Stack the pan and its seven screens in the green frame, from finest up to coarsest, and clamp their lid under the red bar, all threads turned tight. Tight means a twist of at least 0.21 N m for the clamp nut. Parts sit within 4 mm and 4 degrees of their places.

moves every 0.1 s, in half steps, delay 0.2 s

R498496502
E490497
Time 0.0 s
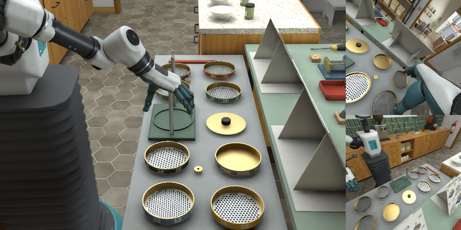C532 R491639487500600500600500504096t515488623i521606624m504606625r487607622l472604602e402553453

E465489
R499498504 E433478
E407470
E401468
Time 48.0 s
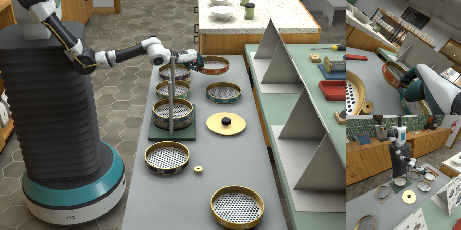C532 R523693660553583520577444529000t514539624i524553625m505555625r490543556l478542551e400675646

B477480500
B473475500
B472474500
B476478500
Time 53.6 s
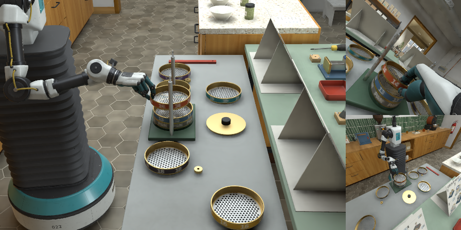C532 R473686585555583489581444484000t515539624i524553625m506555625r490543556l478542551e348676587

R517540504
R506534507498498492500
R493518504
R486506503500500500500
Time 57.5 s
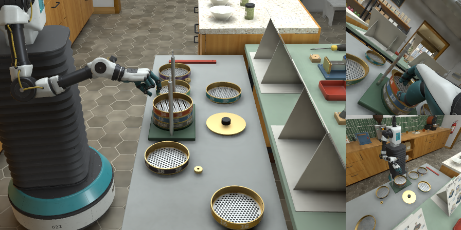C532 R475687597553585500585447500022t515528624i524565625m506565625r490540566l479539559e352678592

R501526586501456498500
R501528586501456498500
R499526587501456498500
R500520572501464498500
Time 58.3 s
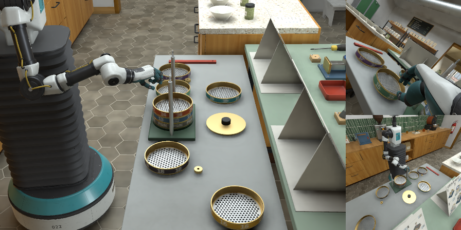C532 R476696628549583528571444542022t515528624i524565625m506565625r490540566l479539559e357681601

hold
R509530510500498500500
R518558516
R516570515
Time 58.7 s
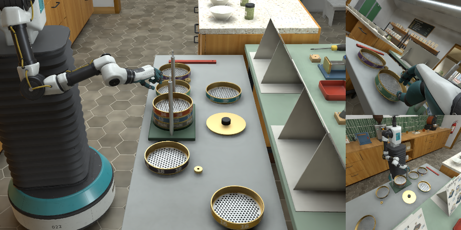C532 R476696629548582529571443543022t515528624i524565625m506565625r490540566l479539559e358681601

R508556508
R501534504
R499514502
hold
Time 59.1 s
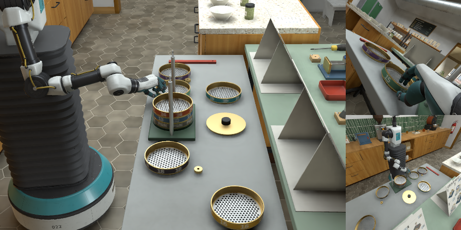C532 R479708631548583530570444543022t515528624i524565625m506565625r490540566l479539559e360682606

hold
Rt500504500i500496500m500495500
hold
Ri500495500m500495500
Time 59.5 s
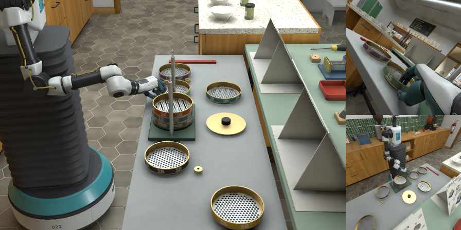C532 R479710631548582530570443543020t515530624i524565625m506565625r490540566l479539559e360682606

Rt500503500i500495500m500495500
Rt500503500i500495500m500495500
Rt500503500i500495500m500494500
Rt500504500i500495500m500494500
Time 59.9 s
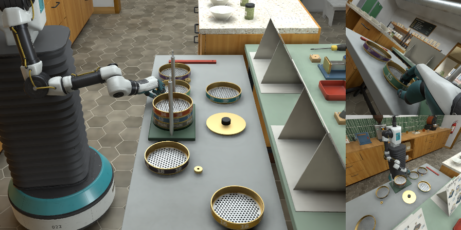C532 R479711631548583530570444543011t515534624i524559625m506559626r490540566l479539559e360682606

Rt500499500i500495500m500495500
Rt500503499i500498499m500498498
Rt501511496i498495497m499495496r500500498l500501499
Rt502520493i498493496m499493495r500500497l500500497
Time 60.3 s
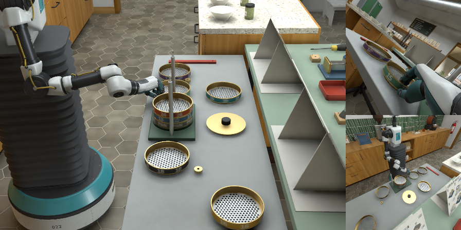C532 R479710631548582530570443543005t515534625i524554626m507553626r490540566l479539559e360682606

Rt502520493i498493497m499491496l501500497
Rr500500497l501501497
Ri498492497m499491495r500500497l501501498
Rm499490495l500500498
Rr500500497l500500498
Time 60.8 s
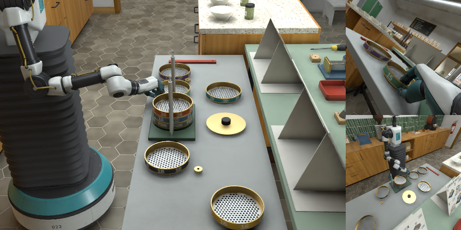C532 R479711631548583529570444543001t515538624i523554625m506554626r490540563l479539556e360682606

hold
Rr500501497l500501498
hold
hold
R498494500r499501498l500501499
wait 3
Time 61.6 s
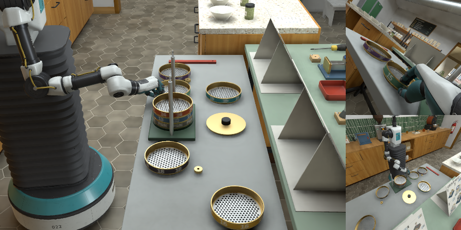C532 R479710631548583529570444543001t515538624i523553625m506553625r490542557l479541552e360682606

R499462502
R499426502
R499396502
R496386501
R499378502
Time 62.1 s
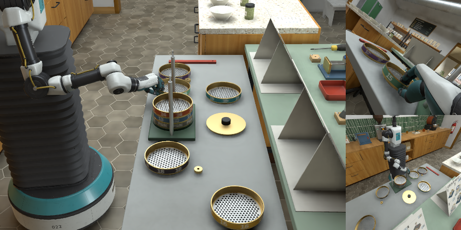C532 R479707631548583529570444543001t515537624i523554625m507554626r490542556l478541551e360682605

R499372502
R499372502
R499368502
R499372502
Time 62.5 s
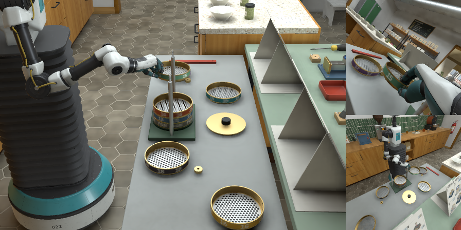C532 R479686631548583529570444543001t515538624i523554625m507554626r490542556l478541551e364680602

R499370502
R498370500
R498370499
R495374487500506500500
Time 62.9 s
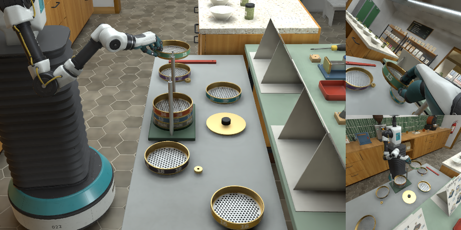C532 R479658631548583529571444543001t515537624i523554625m507554626r490542556l478541551e374676598

R493380471500514500500
R489408447501528498500
R486434427501538498500
R485464415500542498500i499493497m499489493r500501499
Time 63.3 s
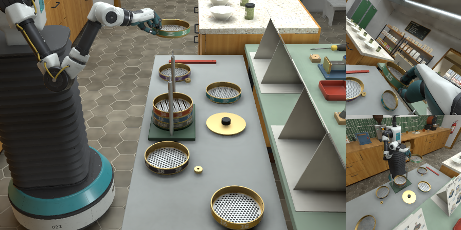C532 R478634628549583527573444541001t515538624i523554625m507554626r490542556l478541551e387668593

R484480413500542500500
R485494415500544500500
R487498415500544498500
R487508415500544498500
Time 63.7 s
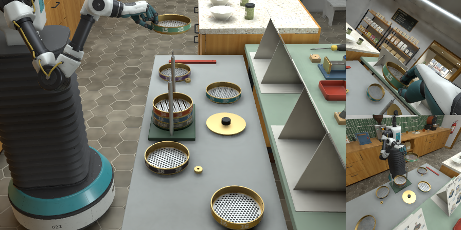C532 R476626612554583514580444520001t515538624i523554625m507553625r490542556l478541551e384662580

R487522417500542498500
R488554427500538498500
R490584443498530499500
R494608468498518500500
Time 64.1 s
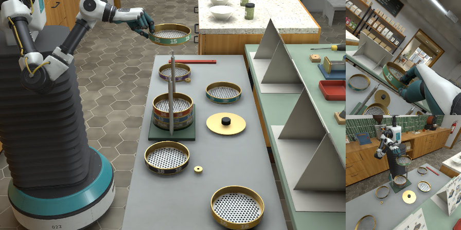C532 R474628594556583498583444496001t515538624i524554625m507553625r490543556l478541551e374656567

R497616488500508500500
R500622500
R499622502
R499624504
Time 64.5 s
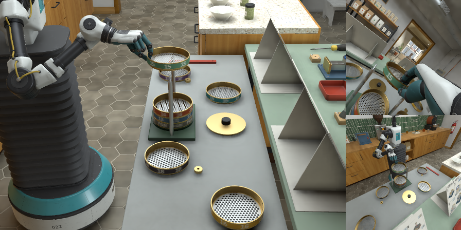C532 R472647585555583490581444484001t515538624i524554625m507553625r490543556l478541551e361661568

R499614504
R499590502
R499554502
R499522502
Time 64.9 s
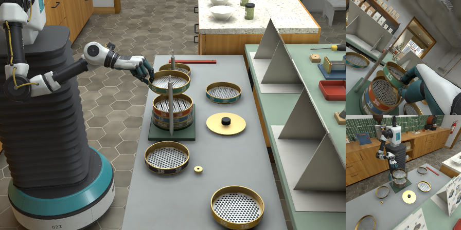C532 R472672585555583490581444484001t515538624i524554625m507553625r490543556l478541551e352672581

hold
hold
hold
R512508499498502484500
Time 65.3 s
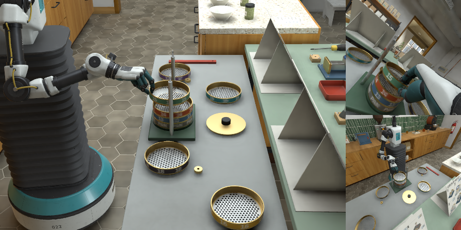C532 R472680585555583490581444484001t515538624i524554625m507553625r490543556l478541551e349674584

R522522498499502471500
R519526503499500473500
R510516506498498484500
R503514505
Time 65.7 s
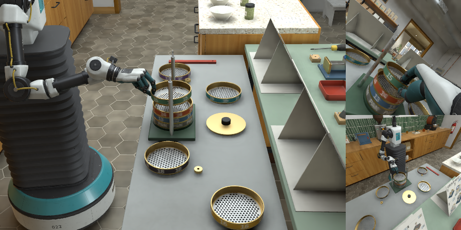C532 R475682584562578488576437483001t515538624i524554625m507553625r490543556l478541551e349676587

R499520502
R493516504
R486506503502500501500t503518493
R490496502502502508500
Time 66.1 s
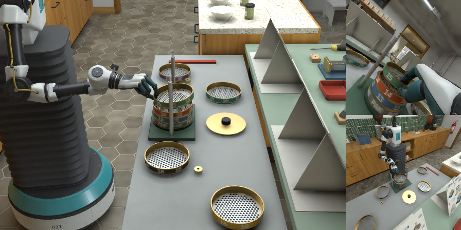C532 R476686585567574488572432485001t515538624i524554625m507553625r490543556l478541551e348677589

R496496501501502514500
R502496501502500516500
R505496503502500518500
R503496503501500514500
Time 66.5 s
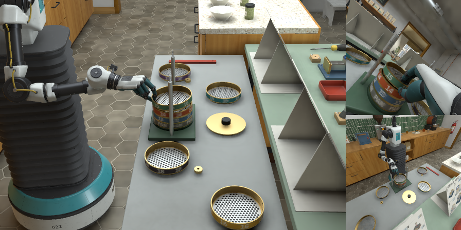C532 R475688585563577489575436483001t515538624i524554625m507554625r490543556l478541551e347677589

R501496504501500510500
R500496502
R502496501
hold
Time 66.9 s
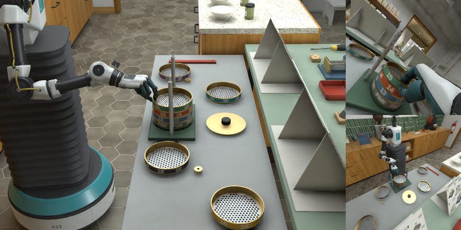C532 R475688585555583490581444483001t515538624i524554625m507554625r490543556l478541551e350677590

R500496502
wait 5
R500498502
hold
hold
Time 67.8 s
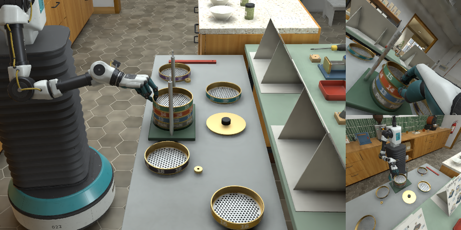C532 R475688585554583490582445483000t515538624i524554625m507554625r490543556l478541551e351677590

hold
R500494502t501508497i499496499m499494497
Rt500499500i500499500m500499500
Rt500498500i500502500m500502500
R499494502t500497500i500505500m500504500
Rt500492500i501510500m500512500r500499502l500499502
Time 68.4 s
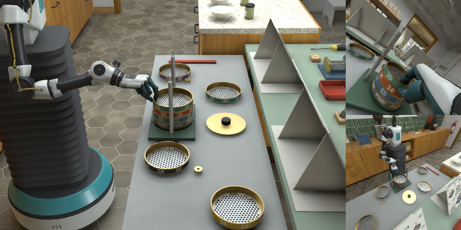C532 R476688585554583490582445483003t515536624i524554625m508554625r490543556l478541551e351677590

Rt500491500i500509500r500498506l501497503
Rt500495500m499506500r500499505l500498505
Rr500499503l500499503
Rr500500502l500500502
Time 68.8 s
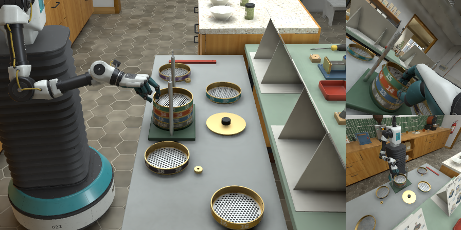C532 R476688585555583490581444483022t515528624i524564625m508565625r490541560l479539554e351677590

R498480500r500500502l501500502
R498446499502500501500r500500502
R494436475502504501500r500500502l501500502
R486458436500512500500r500500502l500500502
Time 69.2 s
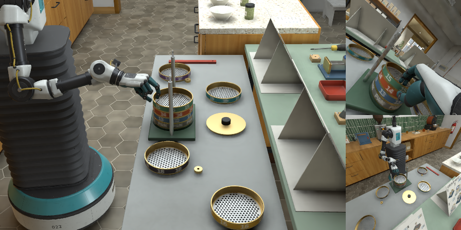C532 R475686585554583490581445482022t515528624i524565625m507565625r490541563l479539557e351677589

R477496403498522500500r500500502
R473516387498526500500
R473524387500526500500
R475526385498526499500
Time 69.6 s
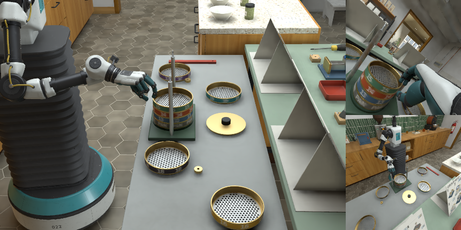C532 R472680571553584485580445474022t515528624i524565625m507565625r490541565l479539559e350668575

R475526387498526499500
R475528387498526499500
R475528385498526500500
R475526385498528500500
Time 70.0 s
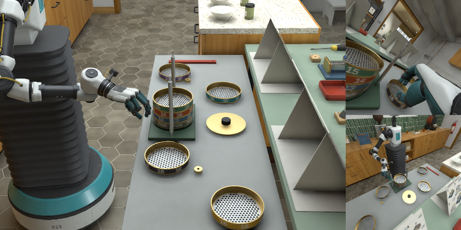C532 R467686548550583476574445462022t515528624i524565625m507565625r490541565l479539559e346655561

R475526385498528500500
R473526387498526500500
R474526389500526500500
R477522394498524499500
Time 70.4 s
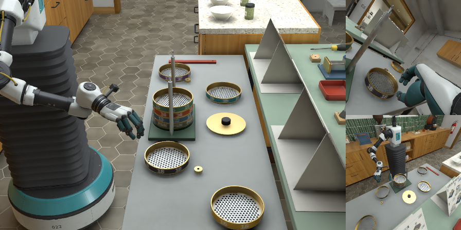C532 R462692525545583467566444450022t515528624i524565625m507565625r490541565l479539559e346648556

R481518418498520499500
R489508457
R496500491500504500500
hold
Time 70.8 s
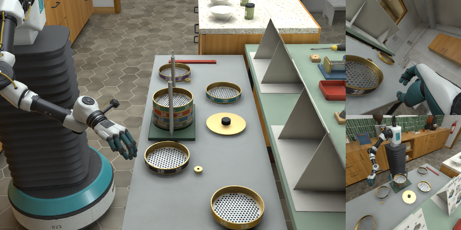C532 R458697506540583460558444441022t515528624i524565625m507565625r490541565l479539559e349649556

hold
hold
B500497502
B500491505
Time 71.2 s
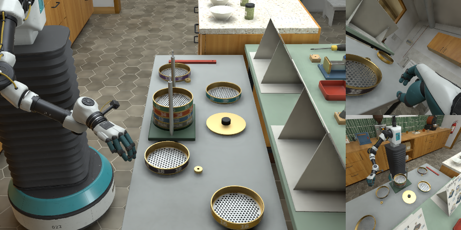C532 R458697506539583460558444441022t515528624i524565625m507565625r490541565l479539559e349649556

B500485508
B500479511
B500473514
B500467518
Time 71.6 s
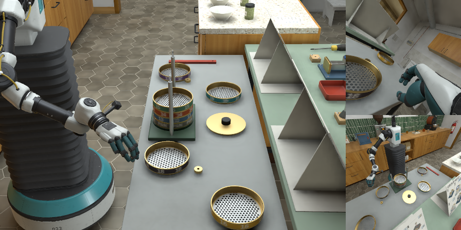C532 R461697503540583461558444442022t515528624i524565625m507565625r490541565l479539559e351649554

B501462520
B501459522
B501455524
B501453526
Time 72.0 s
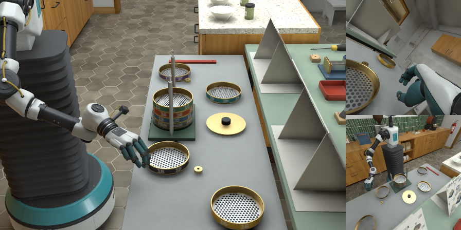C532 R471697496542583463561444445022t515528624i524565625m507565625r490541565l479539559e358649541

B501451527
B501451527
B501450527
B501450527
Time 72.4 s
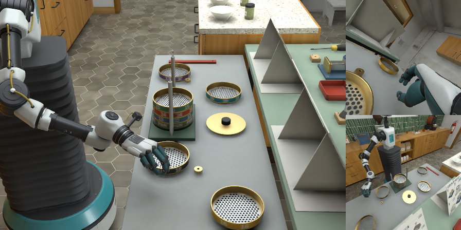C532 R484697488545583466565444449022t515528624i524565625m507565625r490541565l479539559e370649524

B501452526
B501456524
B501459522
B501462520
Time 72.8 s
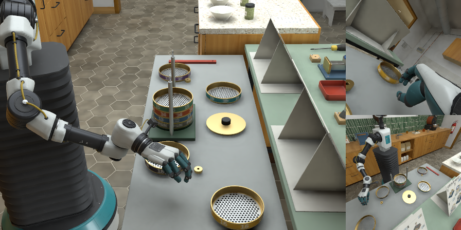C532 R503697478547583470569444455022t515528624i524565625m507565625r490541565l479539559e384649506

B500467518
B500472515
B500478512
B500484509
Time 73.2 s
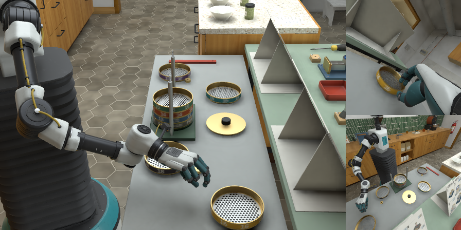C532 R515697473549583472572444459022t515528624i524565625m507565625r490541565l479539559e395649493

B500491505
hold
hold
R508526498
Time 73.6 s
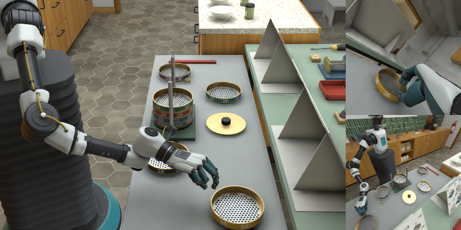C532 R520697471549583473573444460022t515528624i524565625m507565625r490541565l479539559e401649488

R520558495498500500500
R518574497
R510558503
R500532502
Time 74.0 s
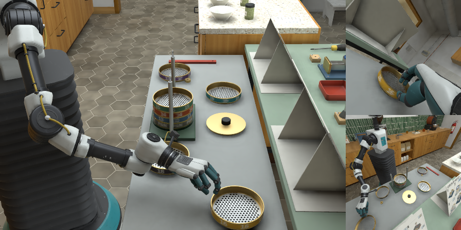C532 R522704471549582473573443461022t515528624i524565625m507565625r490541565l479539559e403655493

hold
hold
Rt500503501i500496501m500495500
hold
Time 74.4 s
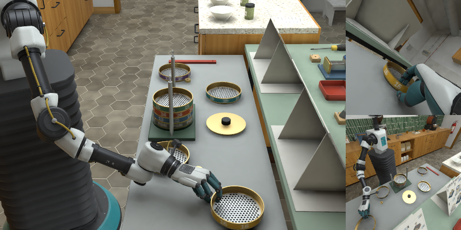C532 R523710471550582473573443461022t515529624i524565625m507565625r490541565l479539559e406659499

Rt500504500i500495500m500495500
Rt500505500i500493500m500495500
Rt500505500i500494500m500495500
Rt500504500i500494500m500495500
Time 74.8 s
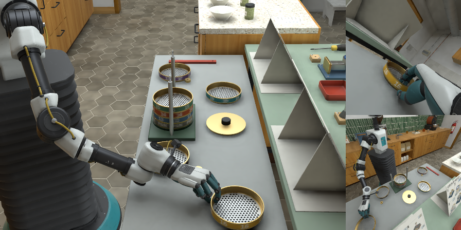C532 R523710471550582473573443461015t515531625i524561626m507560625r490541565l479539559e406659499

Rt500505500i500493499m500495500
Rt500500499i500498499m500497500
Rt500508497i499495498m499497498
R498496504t501516494i497492496m499494496r500500497l501501498
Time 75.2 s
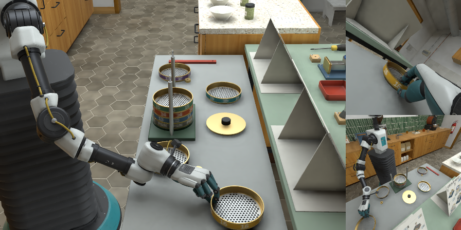C532 R523710471550582473573443461005t515535625i525555626m507554626r490541565l479539559e406659499

Rt502521492i497490496m499492495
Rr500500497l501500497
Rr500500497l500500498
Rl500500498
Rr500500497l500500498
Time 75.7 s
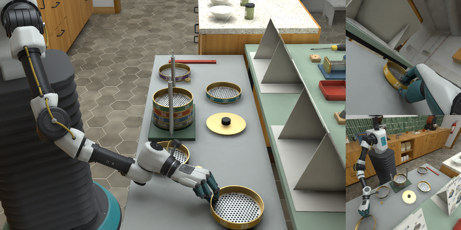C532 R523710471549583473573444461001t515538624i523553625m506554625r490541563l479540557e406659499

hold
Rr500501497l500501498
hold
R500490502r500501498l500501498
hold
Rr499501498l500501498
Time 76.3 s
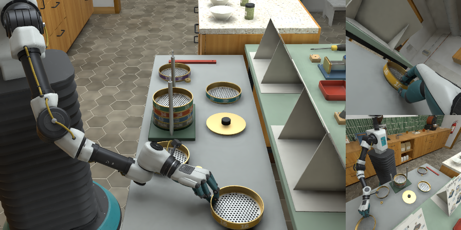C532 R523710471549583473573444461001t515538624i523553625m506554625r490541558l478540553e406659499

hold
hold
R498458502
R498426508
R498408532500496498500
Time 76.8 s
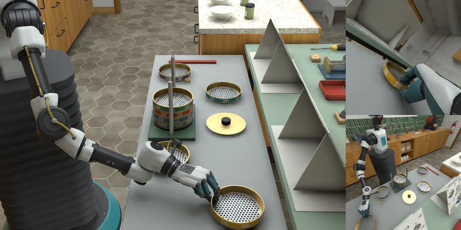C532 R523710471549583473573444461001t515538624i523553625m506554625r490542556l478542551e406659499

R497420562500492500500t503518494m499491495r500501500
R499438592500486500500
R500454606498484500500
R502470586500488498500
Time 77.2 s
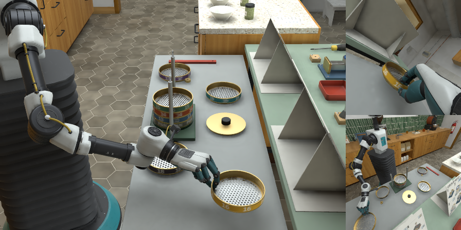C532 R523696476550583474574444462001t514538624i523553625m506554625r490542556l478542551e403653491

R499482550500492498500
R499490520
hold
hold
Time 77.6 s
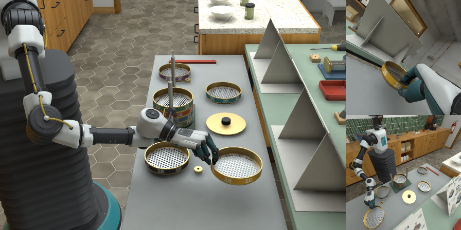C532 R523690492552583478576444468001t514538624i523553625m506555625r490543556l478542551e402654492

hold
hold
hold
R500496502
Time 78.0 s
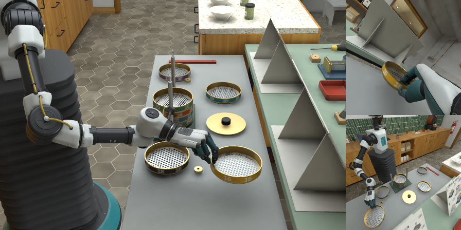C532 R523690493552583479577444469001t514538624i523553625m506555625r490543556l478542551e402654492

R500498502
hold
hold
hold
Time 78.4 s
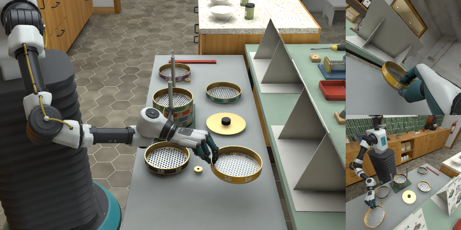C532 R524690493552583479577444469001t514538624i523553625m506555625r490543556l478542551e402655493

hold
B499504498
B498513493
R496492504t504518493m500489494 B496525487
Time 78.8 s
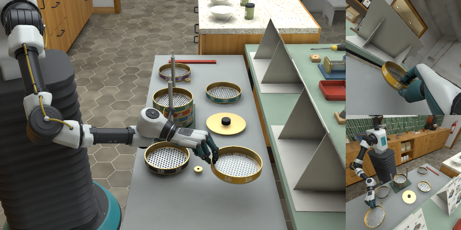C532 R524691493552583479577444469001t514538624i523553625m506555625r490543556l478542551e402655493

B495535483
B494544478
B493551474
B492557471
